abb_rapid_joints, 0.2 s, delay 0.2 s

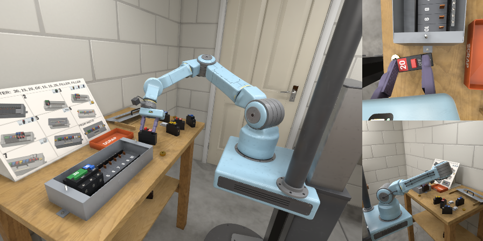R joints 39 68 78 111 -56 50 116, 511 176 1006, -11 60 -79, 98 19 0, 43. Torso joints 595. Camera 104 747 1325, 35 -86 -37, -91 -40 6
MoveAbsJ [39.2,68.0,77.6,111.3,-55.6,49.6,115.6], vmax, fine, tool0;
g_MoveTo 43.0;
Set_torso [595.1];

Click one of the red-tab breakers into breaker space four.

MoveAbsJ [34.4,67.4,82.2,103.1,-54.1,67.5,97.4], vmax, fine, tool0;
g_MoveTo 33.5;
